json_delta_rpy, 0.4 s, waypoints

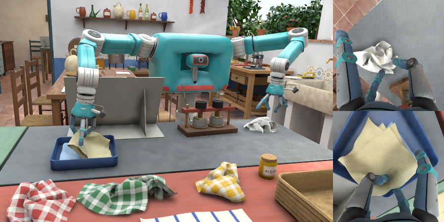R 471 -609 80, -2 -13 -99, -8 -99 13, 0, tips 0 -5 120, 75 0 122, 0 7 120, -75 0 122. L 387 289 117, -3 0 -100, 99 11 -3, 27, tips 0 20 123, 95 0 110, 0 -20 123, -96 0 109. Base. Camera 1489 -644 452, -91 32 -26, 32 95 4

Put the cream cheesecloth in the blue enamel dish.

{"right": {"position": {"x": -1.8, "y": -25.6, "z": -25.5}, "rotation": {"roll": -2.4, "pitch": 0.4, "yaw": 0.0}, "thumb": {"thumb_x": 0.0, "thumb_y": 20.6, "thumb_z": -16.7}, "index": {"index_x": 0.7, "index_y": 0.0, "index_z": 0.2}, "middle": {"middle_x": 0.0, "middle_y": -31.2, "middle_z": -28.3}, "ring": {"ring_x": -0.4, "ring_y": 0.0, "ring_z": -0.4}}, "left": {"position": {"x": 0.1, "y": 0.0, "z": 0.0}, "thumb": {"thumb_x": 0.0, "thumb_y": 0.7, "thumb_z": -0.3}, "index": {"index_x": 1.5, "index_y": 0.0, "index_z": -1.5}, "middle": {"middle_x": 0.0, "middle_y": -0.5, "middle_z": -0.2}, "ring": {"ring_x": -0.3, "ring_y": 0.0, "ring_z": -0.3}}}
